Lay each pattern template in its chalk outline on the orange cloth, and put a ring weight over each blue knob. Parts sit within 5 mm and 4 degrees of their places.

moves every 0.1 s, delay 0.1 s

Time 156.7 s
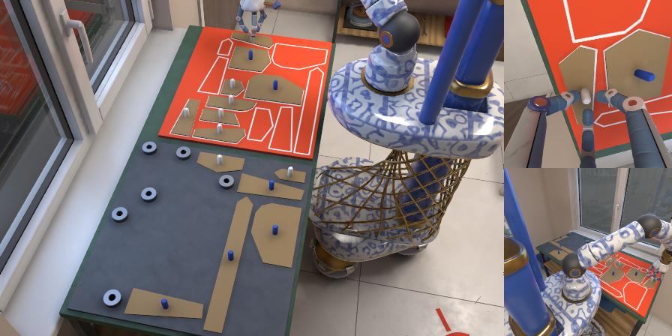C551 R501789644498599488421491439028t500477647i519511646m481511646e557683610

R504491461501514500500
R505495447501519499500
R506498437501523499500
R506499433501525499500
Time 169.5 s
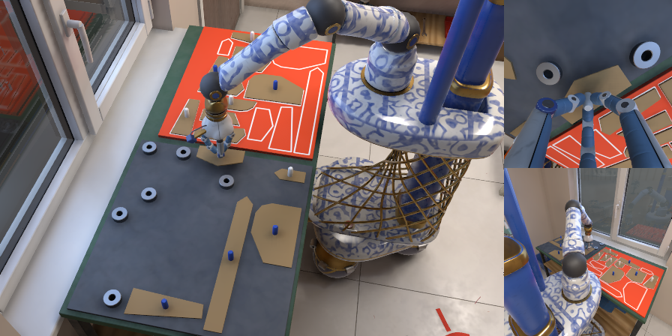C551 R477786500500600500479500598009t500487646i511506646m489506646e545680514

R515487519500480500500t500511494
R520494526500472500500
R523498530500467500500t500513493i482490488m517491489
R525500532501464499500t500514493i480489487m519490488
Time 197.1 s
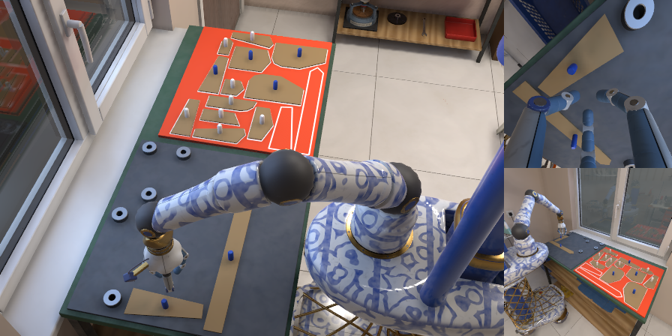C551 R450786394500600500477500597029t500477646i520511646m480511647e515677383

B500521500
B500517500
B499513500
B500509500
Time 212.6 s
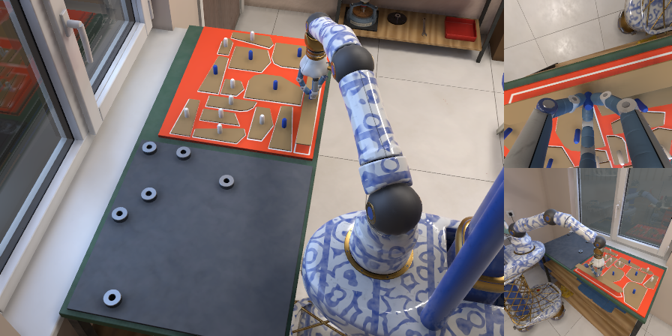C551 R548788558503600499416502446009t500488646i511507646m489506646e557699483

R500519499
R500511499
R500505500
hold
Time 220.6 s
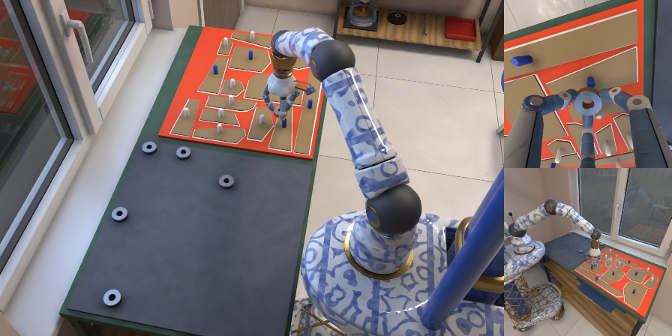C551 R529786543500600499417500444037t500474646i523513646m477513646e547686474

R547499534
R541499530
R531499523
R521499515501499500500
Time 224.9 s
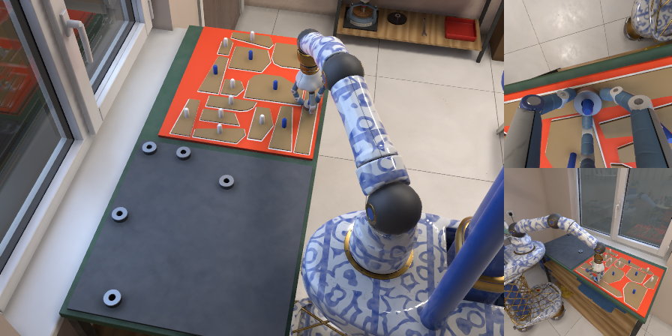C551 R548797558510600502418509443043t500470646i526515646m474514646e554701483

R497477496500501500500t500494500
R493476491t500497500
R484481480499502500500
R476489469499503500500t500499500m499501500
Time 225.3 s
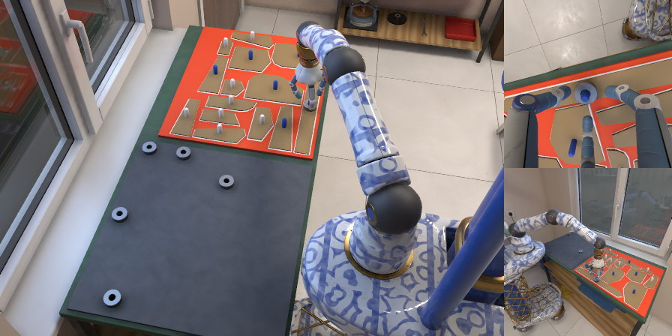C551 R546787555510600502417509444059t500462646i533519646m468518646e552693479

R467495459500504500500
R461498451500504501500e475469472
R457499447499504501500
R458499446499505501500
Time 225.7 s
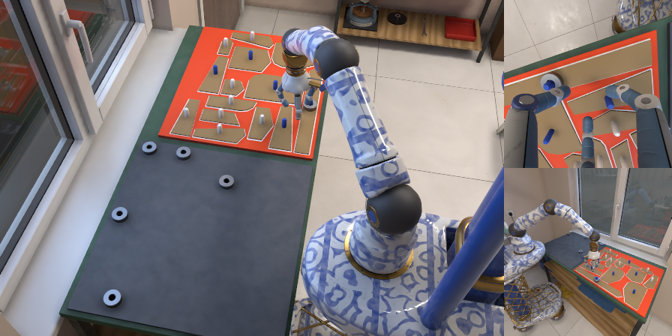C551 R531786537508600501414508449060t500462646i533519646m467519646e542679468

R459499447499505501500
R458499447499505501500
R457500447499504500500
R458500447499504500500
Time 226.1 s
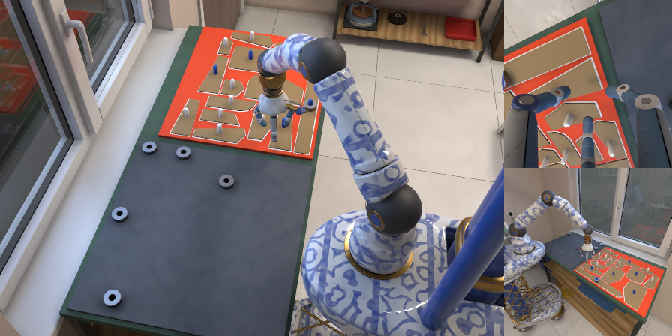C551 R513786514507600501411507455060t500462646i533519646m467519646e534672455

R459500448499505501500
R458500447499505501500
R458500447500504501500
R458499448500504501500
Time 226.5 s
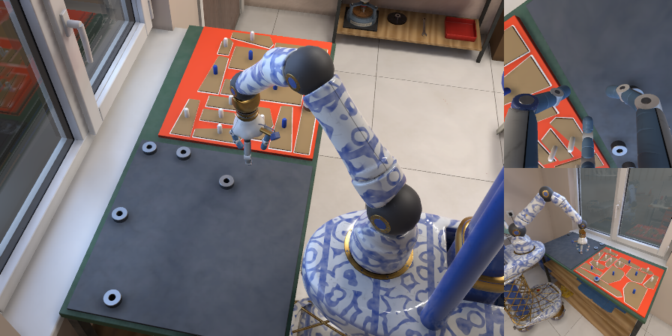C551 R495786492506600500408506461060t500462646i533519646m467519646e526668443

R458499448499505501500
R459500448499505501500e481501470
R458501447500504501500
R458500446500504501500
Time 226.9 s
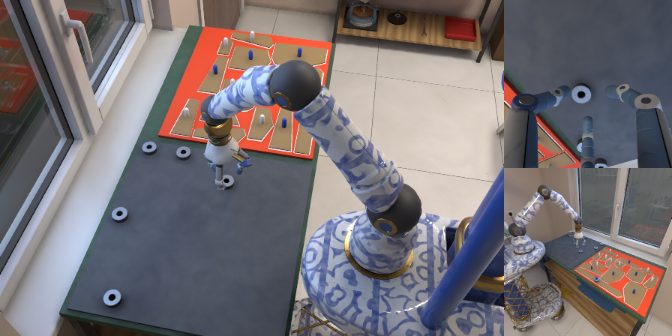C551 R478786469505600499406504468060t500462646i533519646m467519646e518668430

R458500447500505501500
R458500448500505501500
R457501447500504501500
R458500447500504501500
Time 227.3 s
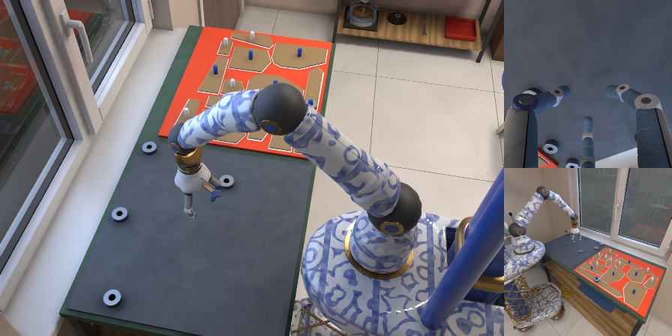C551 R460786447504600500403504474060t500462646i533519646m467519646e511672417

R458500447500504502500
R458501448500504502500
R458501447499505502500
R459501447499505501500
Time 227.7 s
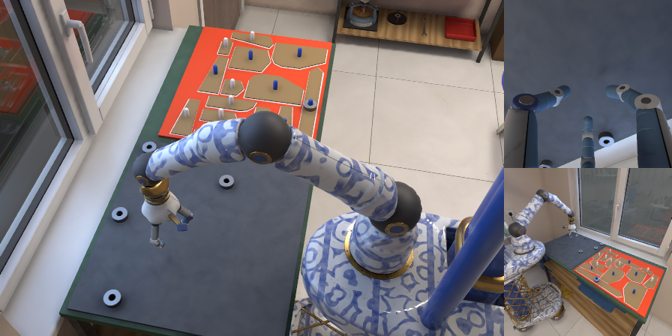C551 R442786424502600500402502480060t500462646i533519646m467519646e504680406

R458501447500504501500
R458501448500504502500
R461501452500504502500
R467501459500503501500
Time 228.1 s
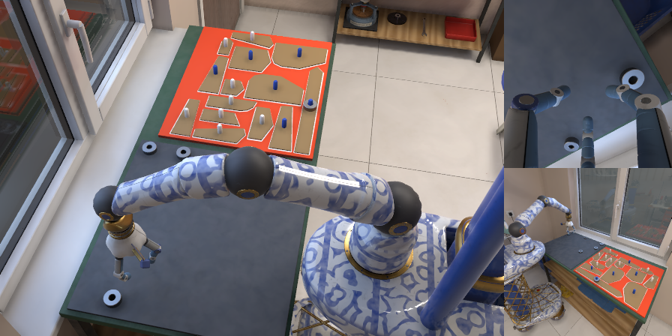C551 R424786402501600500401501487060t500462646i533519646m467519646e497695396

R475501469500502501500
R483501480500502502500
R492500490
R497500497
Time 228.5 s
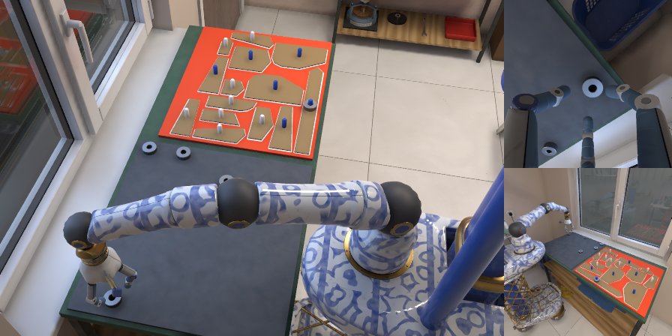C551 R415787390500600501400500491060t500462646i533519646m467519646e493706393

hold
hold
hold
hold
R501499501
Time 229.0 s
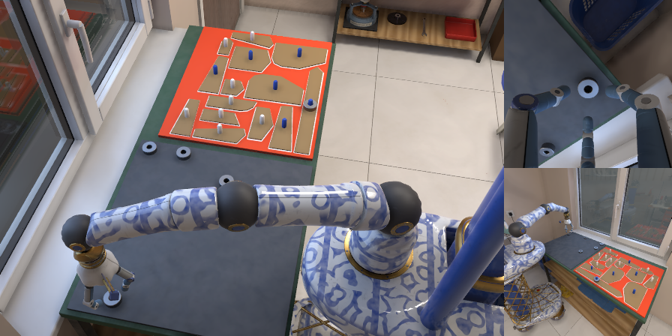C551 R414787390500600500400500491060t500462646i533519646m467519646e493706393

hold
R500499501
hold
hold
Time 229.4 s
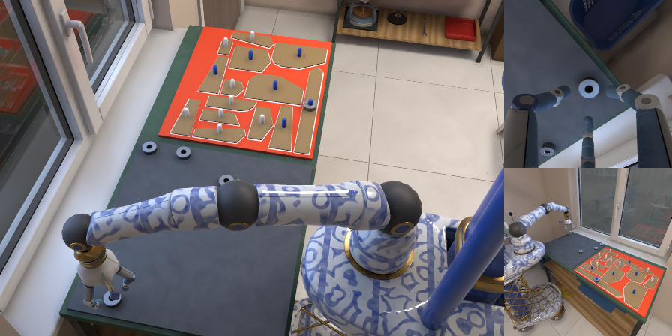C551 R414786390500600500400500491060t500462646i533519646m467519646e493706393

hold
R501513499t500504500i496498500m503498500
R501525499
R500527499t500504500i496498500m504498500
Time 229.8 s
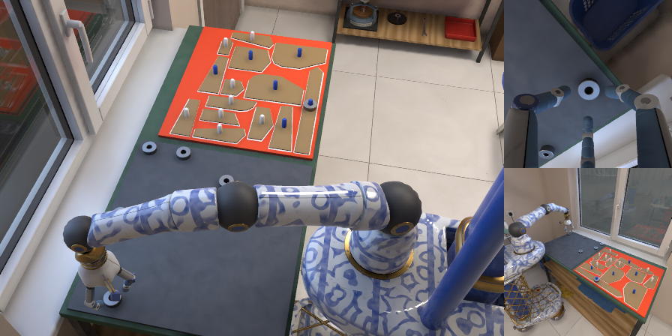C551 R415792390500600500400500491055t500464646i531518646m469518646e493709393

R500521500t500504500i496498500m503498500
R501515500t500504500i496498500m503498500
R500509500t500504500i496498500m503498500
R500504500t500504500i496498500m503499500
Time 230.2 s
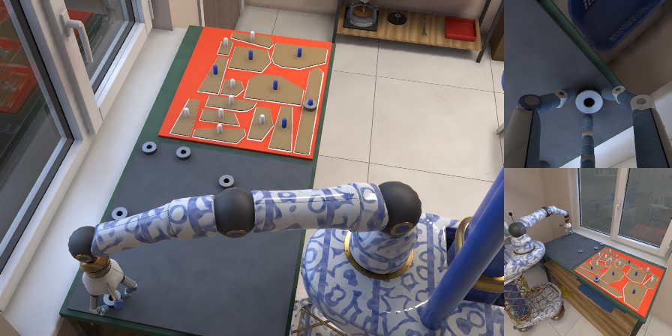C551 R414799390500600500400500491046t500469646i526516646m473515646e492713393

Rt500504500i496497500m503499500
Rt500504500i496497500m503499500
Rt500504501i501500500m503498501
Rt500499500i499499499m500500501
Rt500505498i491495496m507496497
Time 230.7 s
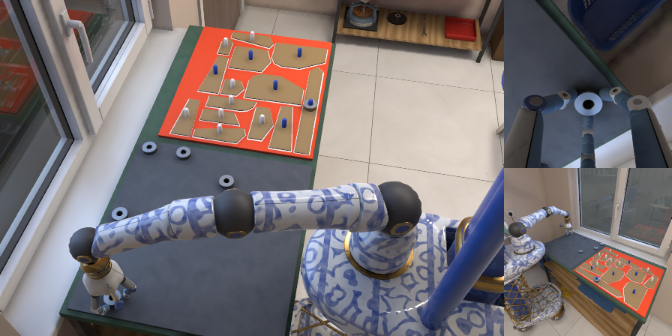C551 R414799390500600500400500491040t500473647i525514647m475514647e492713393

R500499500t500510496i484491494m513492494
R500490500t500511496i484491494m514492494
R500479501t500512495i484491493m515492493
R503473504i486492494m514493494
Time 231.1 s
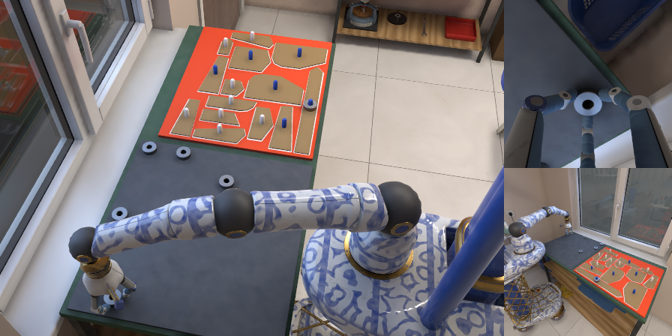C551 R414796390500600500400500491037t500474646i523513646m476513646e493710393

R507472509t500511496
R515478520t500512495i483490492m516492493e509465503
R524486531500501499500t500514494i481489491m518491491e512461506
R532494543t500515494m519490491
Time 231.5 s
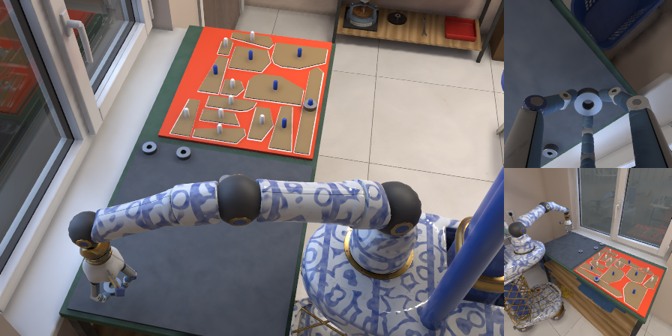C551 R418787394499600500400499491037t500474646i523513646m476513646e495700394

R538497550500501500500
R541498554500501500500
R541498553500502499500
R542499553
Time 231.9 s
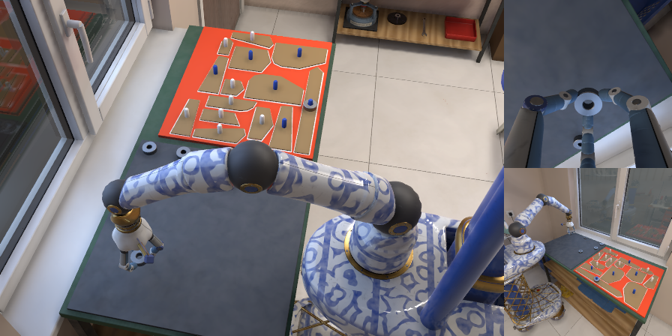C551 R435786417499600500400499492037t500474646i523513646m476513646e504680404

R541499553
R541499553501501500500
R540499553
R541499553500502499500
